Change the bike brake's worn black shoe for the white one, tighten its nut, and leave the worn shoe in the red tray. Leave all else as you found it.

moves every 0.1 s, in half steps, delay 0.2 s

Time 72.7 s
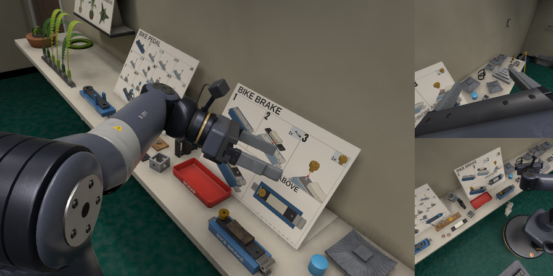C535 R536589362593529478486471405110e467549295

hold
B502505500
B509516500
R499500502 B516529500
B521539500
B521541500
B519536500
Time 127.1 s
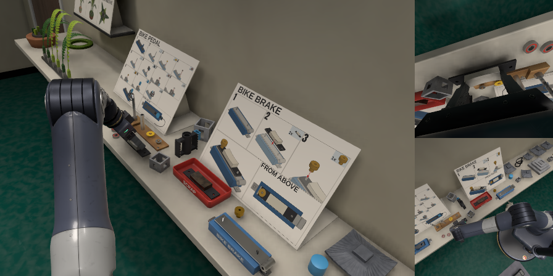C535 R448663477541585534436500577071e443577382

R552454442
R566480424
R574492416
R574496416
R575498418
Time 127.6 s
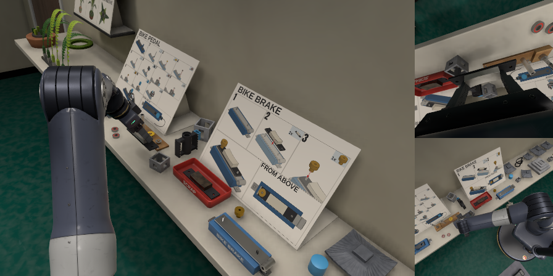C535 R461652463541585535436500576071e451563367

R576498415
R574498416
R574500416
R575500418
R575498418
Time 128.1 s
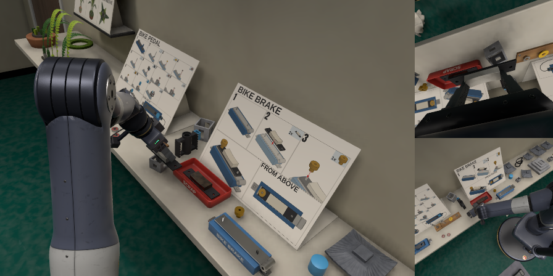C535 R481652441541585535436500576071e458554349

R574498416
R574498416
R575498418
R573498418
R573498418500502500500
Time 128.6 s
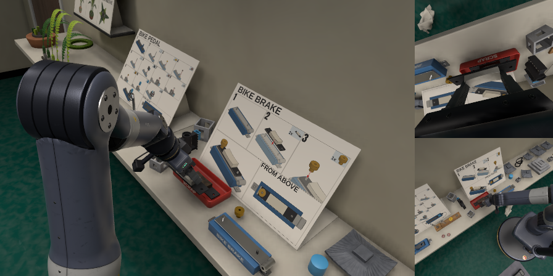C535 R501652418541585535435500576071e462550332

R574498416
R573500418
R571500421500500500500
R565498429
R557500439
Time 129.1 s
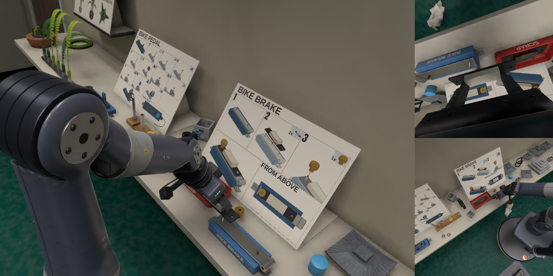C535 R520652396541585535436499577071e460549321

R542512455
R528524471
R515528484
R505524495
hold
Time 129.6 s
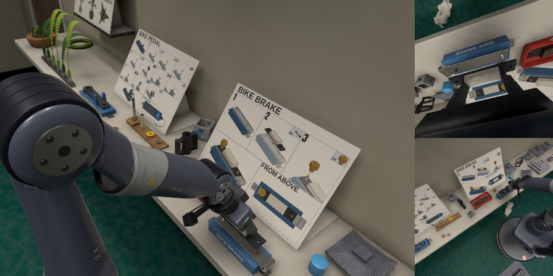C535 R532655383541585534436500577071e462549321

R500504500
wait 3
R500500500
hold
R500504500
R500508500
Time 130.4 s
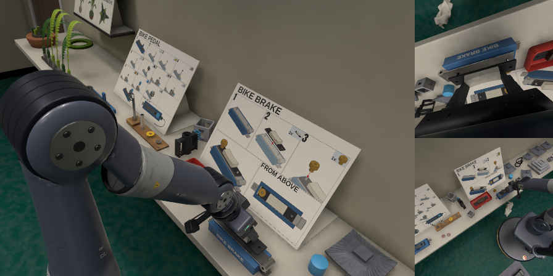C535 R532658383541585534436500577071e463549323

R500510500
R500510498
R500510498
R500510500
R500512500
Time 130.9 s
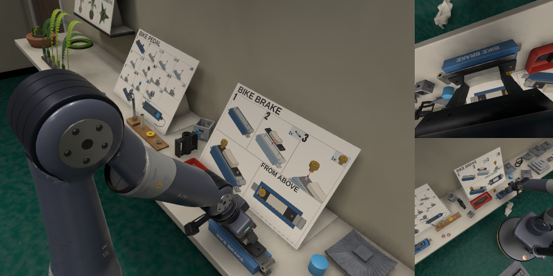C535 R532661383541585534436500577071e465549324

R500512500
R500510500
R500508498
R500498500
R500498500
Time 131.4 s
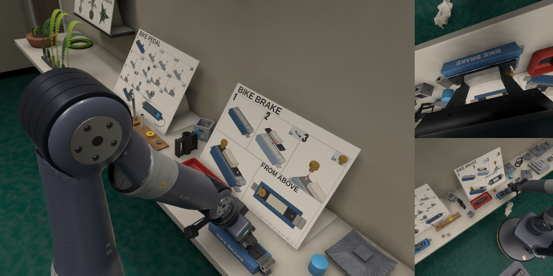C535 R532663383542584534436501577071e467550326

hold
hold
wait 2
R500500500500500500511
hold
hold
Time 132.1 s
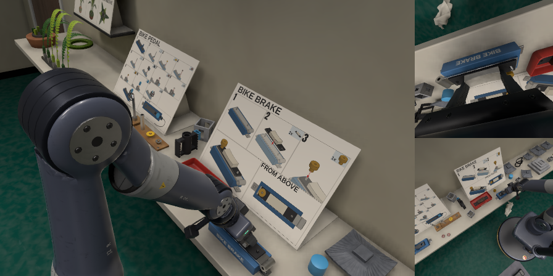C535 R532663383541585534436500577071e467550326

hold
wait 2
R497478497498494499500
R497460495493486498500
R496456501480464493497
R497462511466442488500
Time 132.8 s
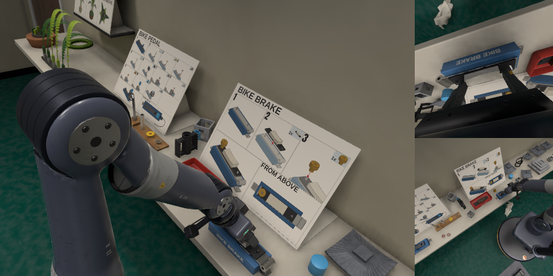C535 R531660383540585534434501575082e463549323

R499472521460428487494
R502486526460426489489
R503496528463424491500
R503498528467424492495
R502500526468422494500
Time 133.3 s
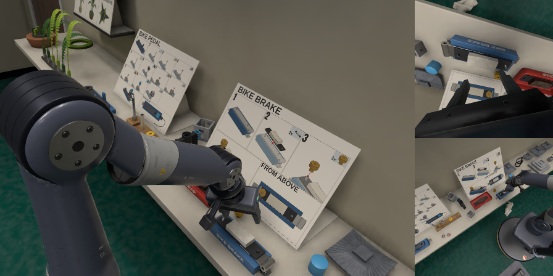C535 R531652387531591526406526521068e465549325

R502502526468420495494
R502502524472422496500
R502500524475418498495
R502500524475420500500
R502500526477418499494
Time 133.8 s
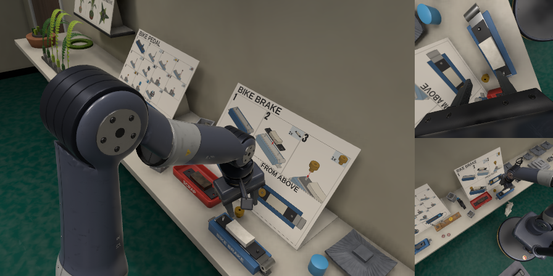C535 R532652395518597516425524438052e472551333

R502502526480418503500
R502502526481420505496
R503506528483416506500
R503514528485416508500
R503528522490428509500
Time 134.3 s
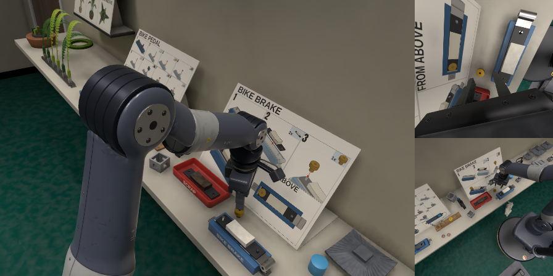C535 R532653402508599507483508402042e480555343

R501538514492440508500
R499540506495464503500
R499534502
R500518498
hold
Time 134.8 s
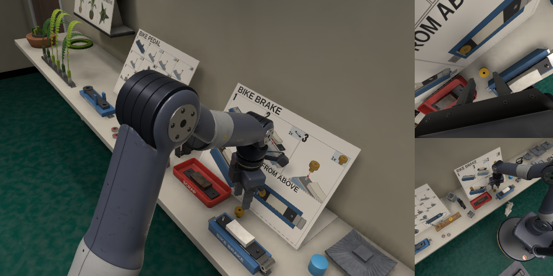C535 R533662406500600499534499406042e487560352

hold
hold
hold
R500518498
R499534496
R499538496
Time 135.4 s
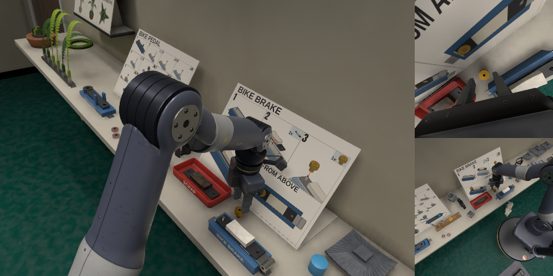C535 R533665406500600500534500406042e487561352

R500528498
R500518498
hold
hold
hold
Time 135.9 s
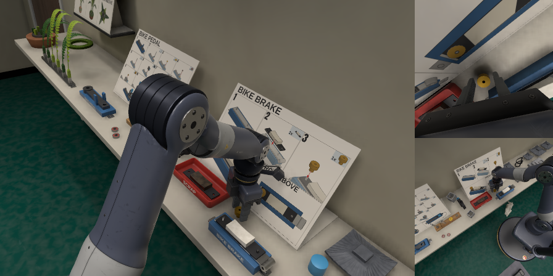C535 R533671406500600500534500406042e489562355

R500498498500500500474
hold
hold
hold
hold
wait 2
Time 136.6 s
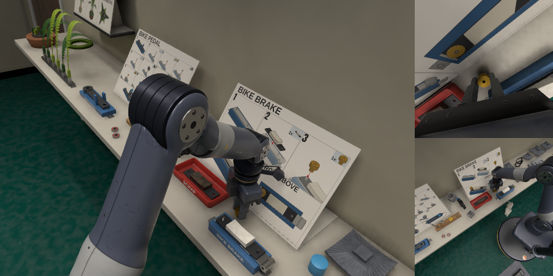C535 R533671406500600500534500406027e489562354

hold
R500484498
R500468498
R500452500502494500500
R500442498500488502500
R488438486500478502500
R477440473500470500500
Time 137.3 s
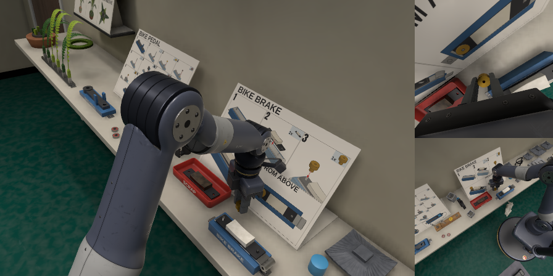C535 R533660406500600500540500408027e486560351

R461462460500470500500
R453486452500474500500
R456502455500484500500
R467508465500492500500
R481514480
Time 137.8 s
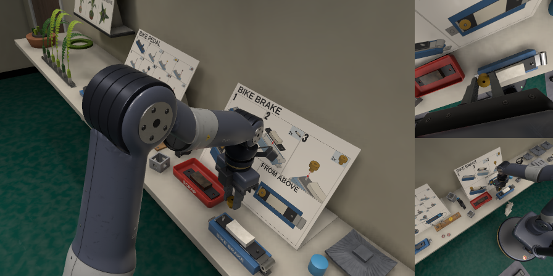C535 R523654396500600500558500419027e476553340

R494518493
R500512498
hold
hold
hold
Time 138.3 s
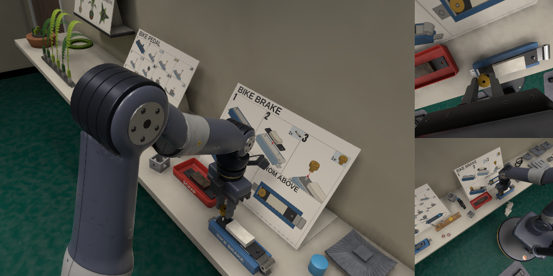C535 R521657394500600500560500420027e476553339

hold
R500500500
R500502500
R500506500
R500508498
R500510498
R501510498
R500510500
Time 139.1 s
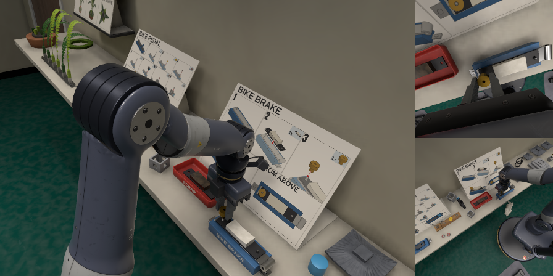C535 R521659394500600500560500420027e476553340

R500506500
hold
hold
R502506500500546500500
R502506500500592500500
R502506500500608500500
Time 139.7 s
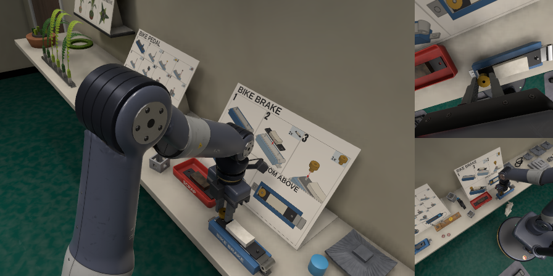C535 R520660394500600500556500417027e477553340

R501506498500610500500
R501506498498612500500
R501506498498614500500
R501506498498612500500
R501506498498612500500
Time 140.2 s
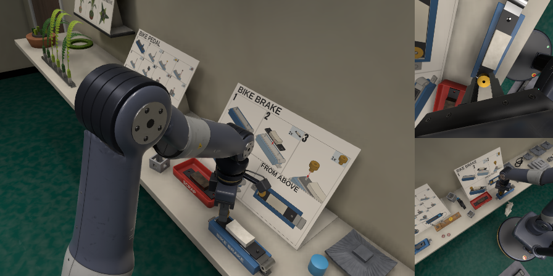C535 R520660394500600501460500408027e477553340

R501506496498610500500
R501506496498610500500
R501506496498612500500
R499506496498610500500
R499506496498610500500
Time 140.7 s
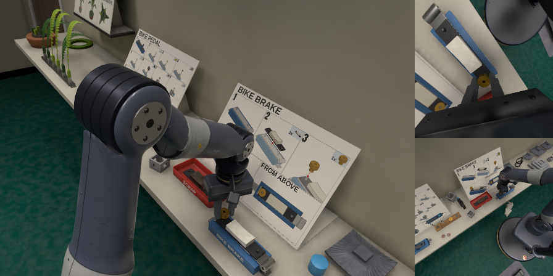C535 R520660394500600501401501488027e476553340

R499506496498610500500
R499506496499610502500
R499506496499612502500
R499506496499614502500
R499506496499612502500
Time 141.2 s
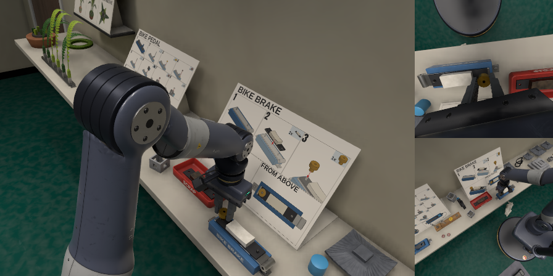C535 R521660394501600501439500579027e476553340

R498506499499610502500
R498506499498610500500
R498506499498612500500
R500506498498612500500
R500506498498610500500
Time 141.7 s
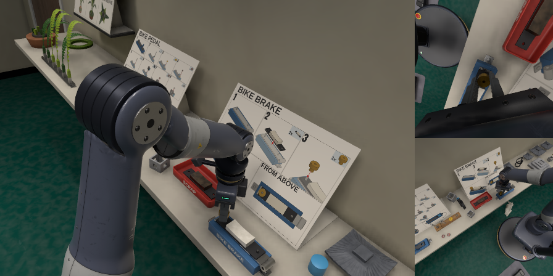C535 R520660394501600500546499589027e476553340

R500506498500612500500
R500506500500612500500
R500506500498612500500
R500506500500610500500
R500506500500604500500
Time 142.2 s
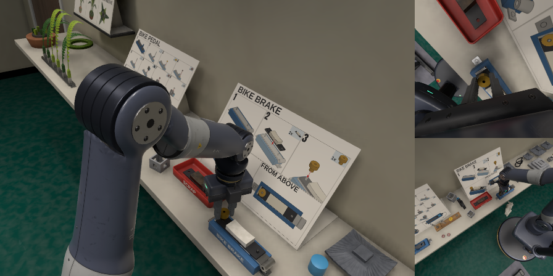C535 R520660394501600500599499515027e477554340

R500506500500564500500
hold
hold
hold
R500500500
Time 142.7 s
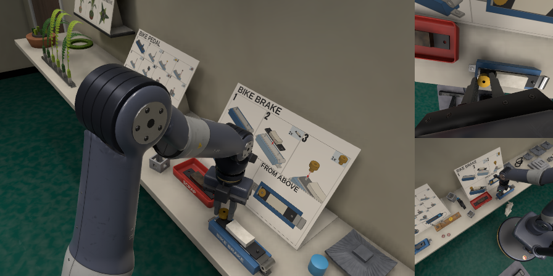C535 R520661394501600500591500458027e477553340

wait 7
R500502500500498500510
R500506500500488500509
R500506500500452502500
R501504498500412502500
R502504500502392501500
R500504500502390501500
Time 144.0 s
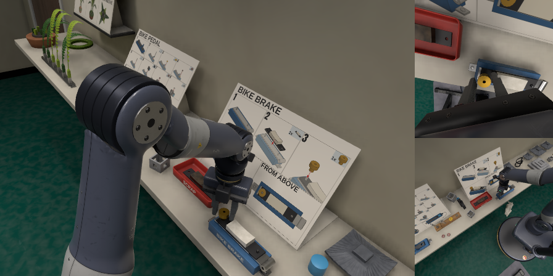C535 R520661394500600500598500481036e477554341

R500500500500392500500
R500498500500388500500
R500498498502390501500
R501498498502390501500
R500498498500390500500
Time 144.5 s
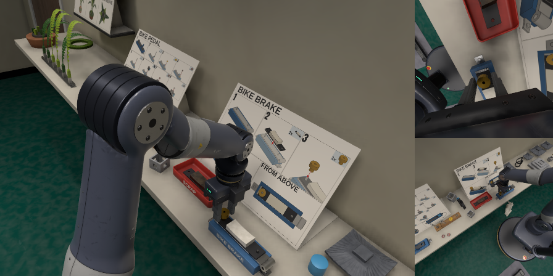C535 R520661394500600500567500574036e477554341

R500498498500392500500
R500498500500392500500
R502498500502390500500
R506500499502390500500
R505500497502388500500
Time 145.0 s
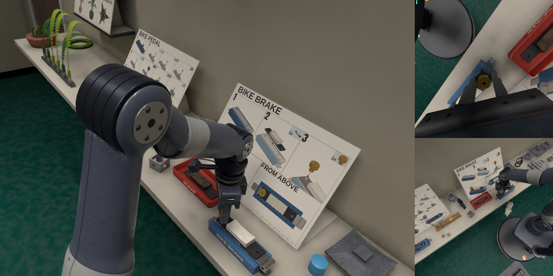C535 R520661394500600500471500596035e477554340

R506498499500390500500
R506498499500390498500
R508500498501390498500
R505500497502388500500
R501498498502390500500
